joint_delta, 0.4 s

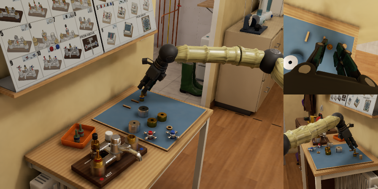R joints 119 64 66 88 82 71 -136, 867 -578 95, 47 -18 -87, -35 -94 0, 30. Torso joints 461. Base. Camera 577 797 781, 19 -87 -46, -97 -23 3

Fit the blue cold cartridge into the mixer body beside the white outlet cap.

R476487491473500468493500 B500500500
